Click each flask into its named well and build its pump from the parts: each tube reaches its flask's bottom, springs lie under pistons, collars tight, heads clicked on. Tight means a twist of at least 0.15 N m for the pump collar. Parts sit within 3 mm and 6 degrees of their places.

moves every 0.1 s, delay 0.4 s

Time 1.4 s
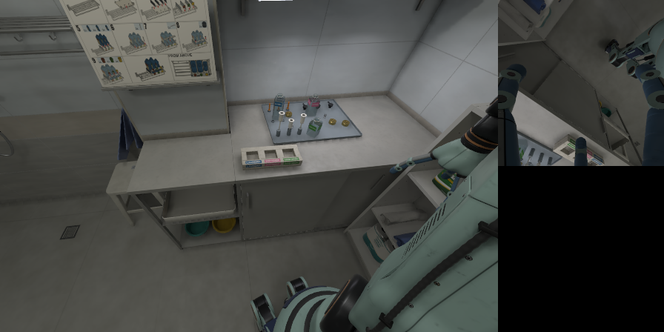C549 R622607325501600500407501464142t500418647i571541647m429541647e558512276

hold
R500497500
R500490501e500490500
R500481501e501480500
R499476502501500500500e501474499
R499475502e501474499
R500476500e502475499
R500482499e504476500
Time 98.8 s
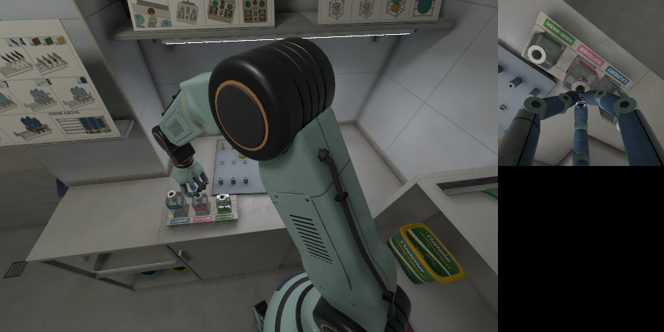C549 R450640343499600500402499481008t500488646i511506646m489506646e503527296

R500506500
R500506500
R500505500
R500503500
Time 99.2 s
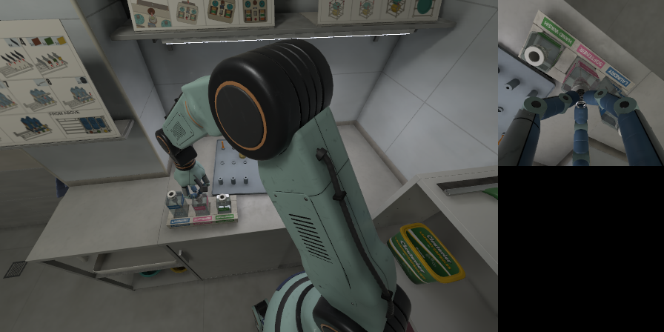C549 R450643343499600500402499481008t500488646i511506646m489506646e503527297

hold
hold
Rt500507496i490496495m509495495
Rt500503498i496498498m504498498
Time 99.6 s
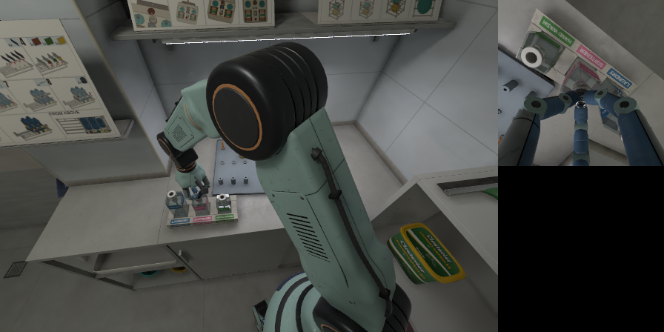C549 R450645343499600500402499481008t500488646i511506646m489506646e502528297

Rt500499500i501500500m499500500
Rt500497500i503501500m498501500
Rt500496500i504502500m497502500
hold
Rt500498500
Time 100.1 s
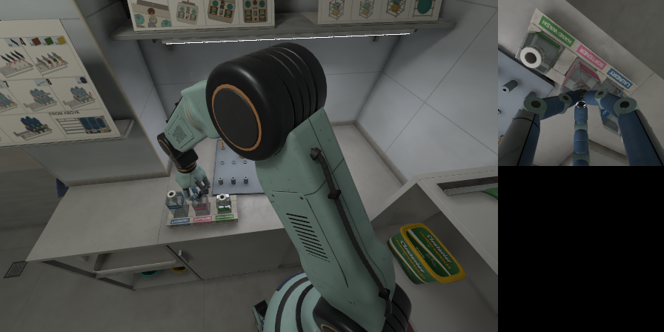C549 R450645343499600500402499481010t500487646i512507647m488507647e502528297

Rt500498500m498501500
hold
hold
hold
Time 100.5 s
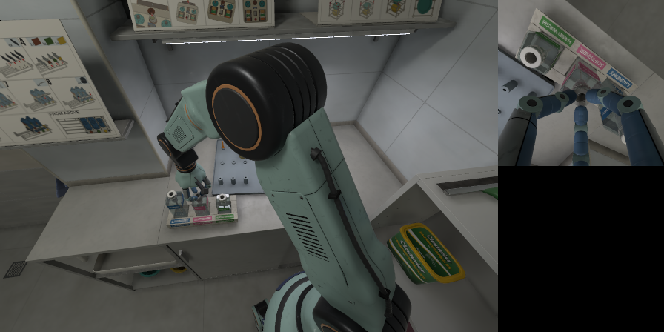C549 R450645343499600500402499481018t500483646i515509647m486508647e502528297

R502493502t500495500i505503500m496503500
R506486504
R515486512500501500500
R525490521500503500500
R537496530500507500500m499500500
R545501537500510500500
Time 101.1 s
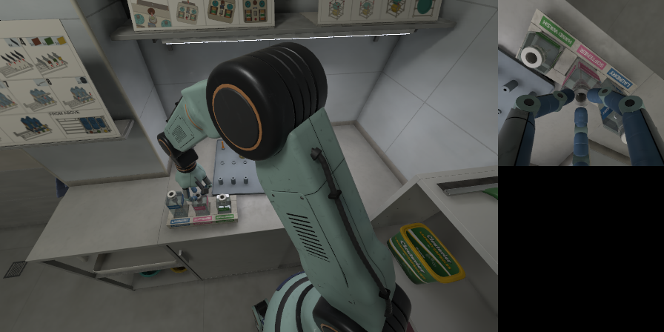C549 R451643343499600500402499481025t500479646i518510647m483510646e504527297

R549505540500511500500
R550508541500512499500
R550510540500512499500
R549511540500512499500
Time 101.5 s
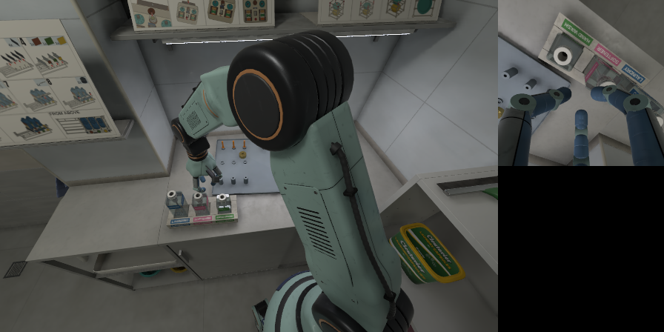C549 R464639354498600500401499488030t500477646i520511647m481512647e511526301

R550513540501512499500
R549514540501512499500
R549516540500512499500
R548517539500512499500
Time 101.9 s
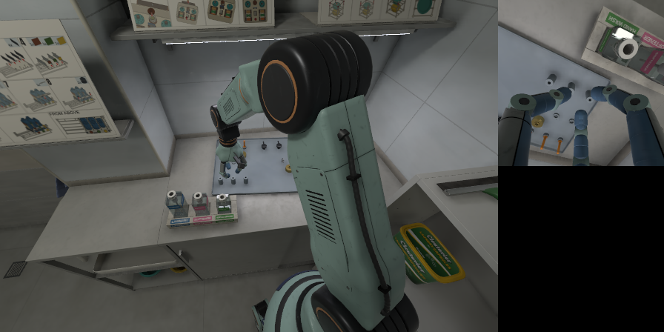C549 R486643371499600499400499506030t500477646i520512647m480512647e519529310

R548519540501513499500
R548520539501513499500
R547522539501512500500
R545524538501511500500
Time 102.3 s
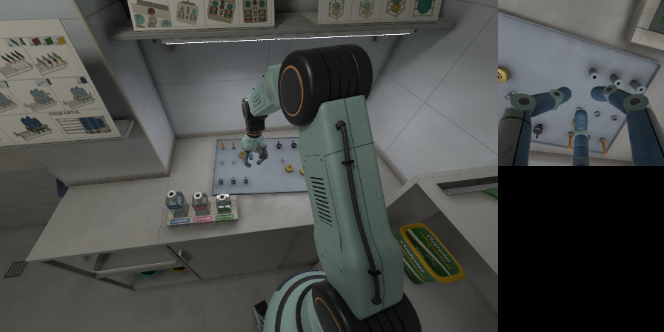C549 R508649388499600499403500524030t500477646i520512647m480512647e527538322

R541526533501509499500
R534526528501506499500
R522523518
R512519510501501500500
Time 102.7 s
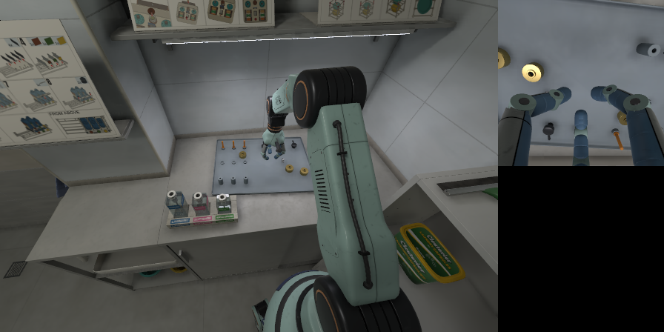C549 R532660407499600499410500544030t500477646i520512647m480512647e536551334

R504510504
hold
hold
R500509499500500499500
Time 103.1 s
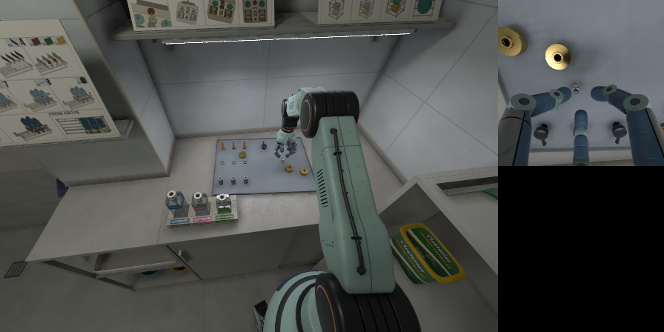C549 R542669415499600499413500549030t500477646i520512647m480512647e542564341

R500518499
R500519500
R500514500501501500500
R500508500
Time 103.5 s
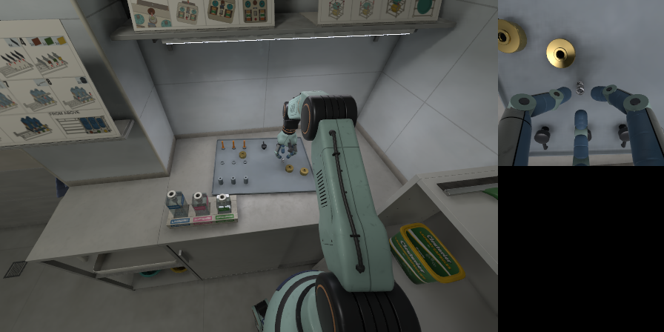C549 R543671416500600500413500549030t500477646i520512647m480512647e542565341

hold
R500500500
Rt500504500i495498500m504497500
hold
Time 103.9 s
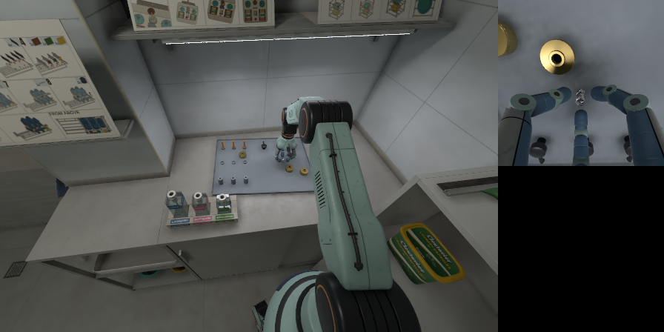C549 R543678416500600500413500550030t500477646i520512647m480512647e542568343

Rt500504500i495497500m504498500
Rt500504500i495497500m505498500
Rt500504500i496497500m504498500
Rt500504501i495497500m504497500
Rt500504501i495497500m505497500
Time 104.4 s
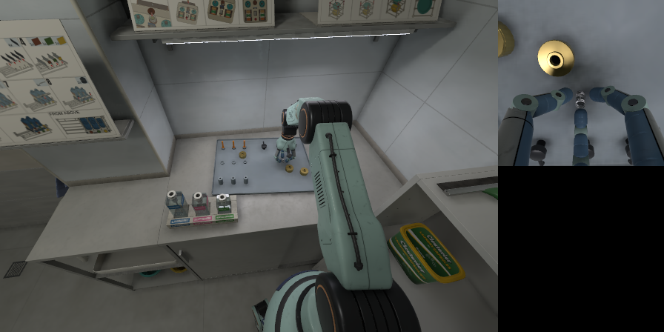C549 R543678416500600500413500550021t500481646i516510647m484509647e542568343

Rt500505500i495497500m505497500
Rt500502499i497498499m503499499
Rt500505496i493496495m507496495
Rt500509495i488493492m511493492
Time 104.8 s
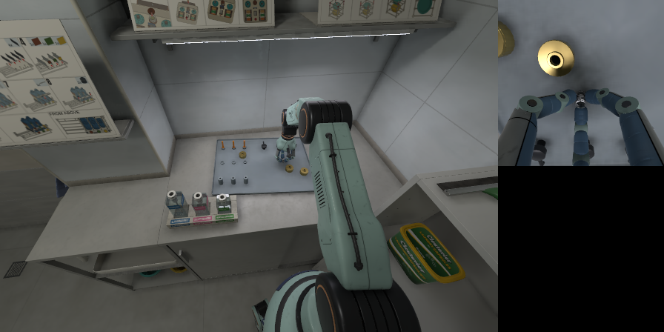C549 R543678416500600500413500550012t500485647i512507647m488507647e542568343

Rt500510495i487493492m513493492
Rm512493493
Ri488493493
hold
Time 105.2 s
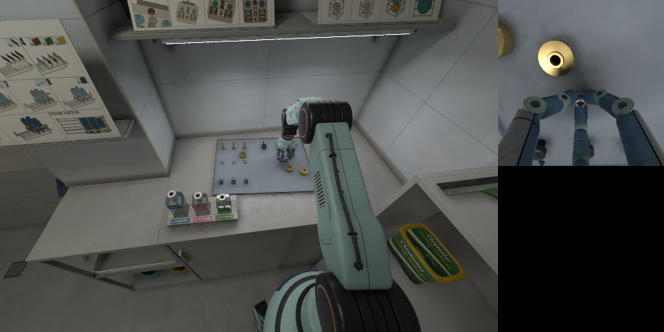C549 R543678416500600500413500550009t500487646i510506647m489506647e542568343

hold
R499491499
R497481497500499500500
R490474490500497500500
R481472481499495500500
R470470471499491500500
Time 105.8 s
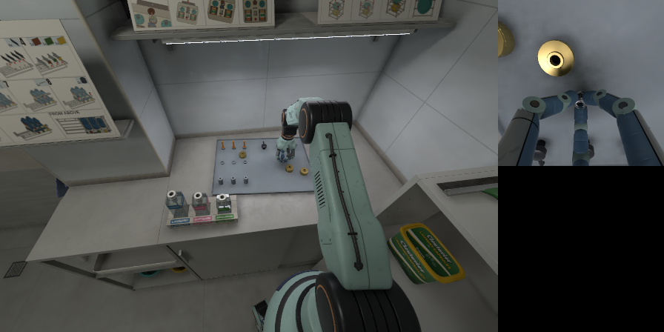C549 R543677416500600500413500550008t500487646i510506646m489506646e542567342

R463470463500487500500
R459471458500484500500
R457474456499483500500
R457476456499482500500
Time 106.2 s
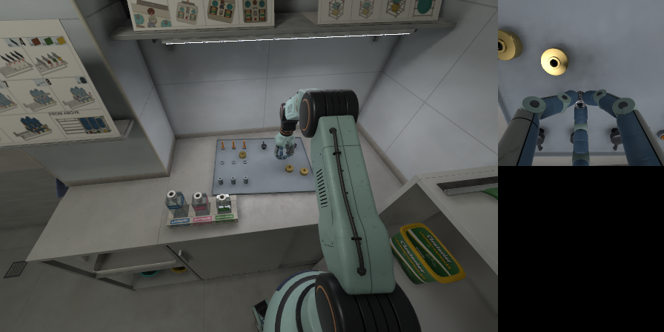C549 R537666410500600500410500545008t500487646i510506646m489506646e538554336

R457478456499482500500
R456480456499483500500
R455482455498483500500
R455484455498483500500
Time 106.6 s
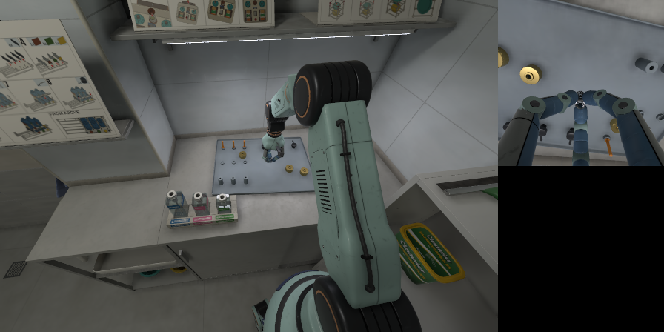C549 R516653389501600501402500518008t500487646i510506646m489506646e529537322

R455486455499483500500
R455488454499483500500
R456491455499484501500
R460497461499488501500
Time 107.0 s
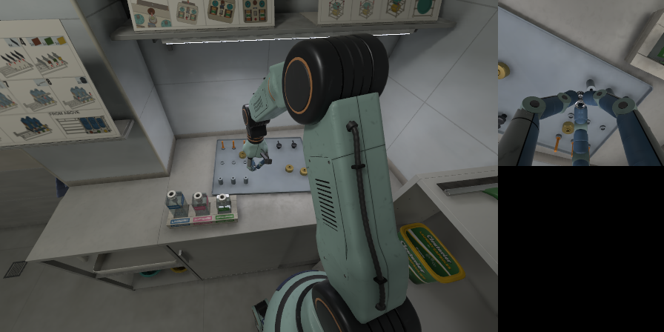C549 R497645370501600501400501493008t500487646i510506646m489506646e522527308

R467503468499492500500
R478509478499496500500
R488511488
R495508496
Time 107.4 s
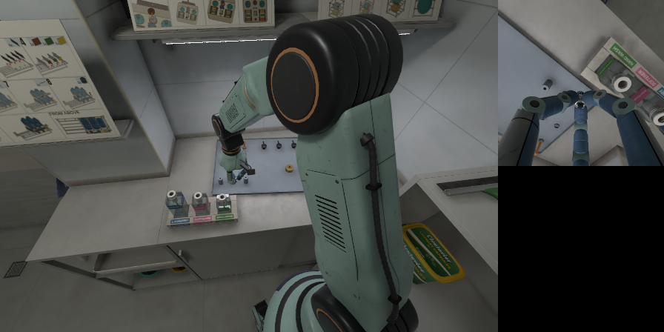C549 R478641351501600501404501471008t500487646i510506646m489506646e516522298

hold
R500500500
hold
hold
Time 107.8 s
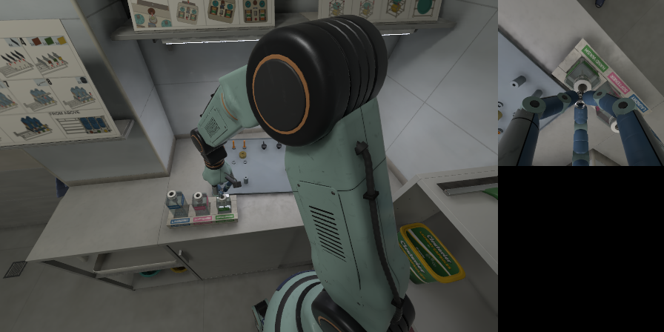C549 R471645345501600500406501467008t500487646i510506646m489506646e512523297

R500502500
R500505500
R501506500499499500500
R501506500
R500506500
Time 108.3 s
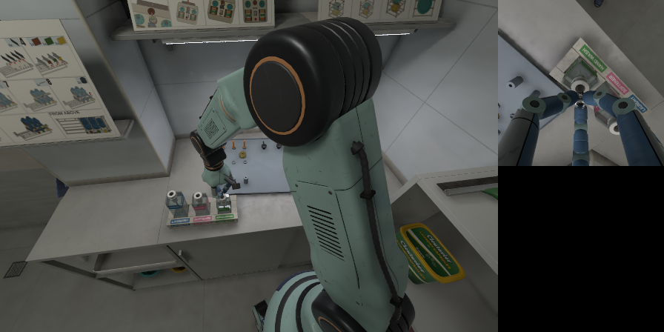C549 R471645345501600500406501467008t500487646i510506646m489506646e512523297

R500505500
R500505500
R500506500
R500506500
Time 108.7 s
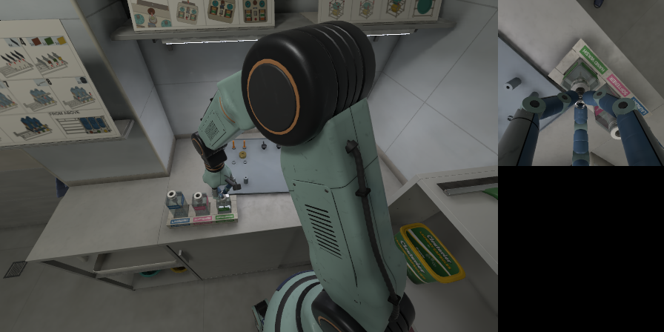C549 R472648345501600499406500466008t500487646i510506646m489506646e511524298

hold
R500501500
hold
hold
